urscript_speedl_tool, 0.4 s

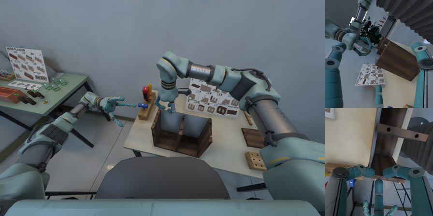R 27 432 370, 0 100 0, -55 1 -83, 19, tips 0 -18 132, 15 9 132, -15 9 133. L -194 447 374, 94 0 -33, -29 50 -81, 142, tips 0 82 146, 71 -41 146, -71 -41 147. Base. Head 0 49. Camera 729, 0 76 66, 100 0 0

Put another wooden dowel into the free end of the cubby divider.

speedl(in_tool([0.153, -0.035, -0.002, 0.00, -0.01, -0.47]), a=5) # right
rq_move(221) # right
set_thumb([0.000, 0.000, 0.000]) # right
set_index([0.000, 0.000, 0.000]) # right
set_middle([0.000, 0.000, 0.000]) # right
speedl(in_tool([0.000, 0.000, 0.000, 0.00, 0.00, 0.00]), a=5) # left
rq_move(0) # left
set_thumb([0.000, 0.000, 0.000]) # left
set_index([0.000, 0.000, 0.000]) # left
set_middle([0.000, 0.000, 0.000]) # left
set_base([0.000, 0.000, 0.000])
set_head([0.00, 0.00])
